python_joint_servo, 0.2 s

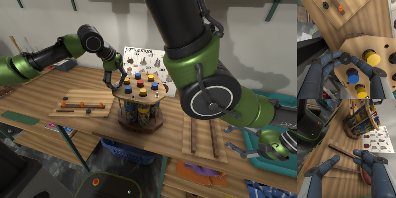R joints 78 22 57 0 -106 -121, 231 -566 178, 41 74 -54, 63 19 75, 32, tips 0 -25 145, 12 24 147, -12 24 147. L joints -48 -7 112 -10 -67 -164, 363 -67 238, -1 0 -100, 84 -54 -1, 20, tips 0 18 144, 12 -20 146, -12 -17 146. Torso joints 844. Base. Camera -124 -343 604, 74 18 -64, 24 -97 0
right.servo_j([1.364, 0.384, 1.000, -0.001, -1.851, -2.106])
right.gripper.move(0.032)
right.move_thumb(0.000, -0.025, 0.145)
right.move_index(0.012, 0.024, 0.147)
right.move_middle(-0.012, 0.024, 0.147)
left.servo_j([-0.836, -0.118, 1.954, -0.180, -1.165, -2.863])
left.gripper.move(0.020)
left.move_thumb(0.000, 0.018, 0.144)
left.move_index(0.012, -0.020, 0.146)
left.move_middle(-0.012, -0.017, 0.146)
torso.move(0.844)
base.move(0.000, 0.000, 0.000)

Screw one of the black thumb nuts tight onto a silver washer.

right.servo_j([1.363, 0.385, 0.998, -0.001, -1.850, -2.105])
right.gripper.move(0.031)
right.move_thumb(0.000, -0.024, 0.146)
left.servo_j([-0.874, -0.104, 1.942, -0.351, -1.234, -2.589])
left.gripper.move(0.024)
left.move_thumb(0.000, 0.021, 0.144)
left.move_index(0.012, -0.023, 0.146)
left.move_middle(-0.012, -0.020, 0.146)
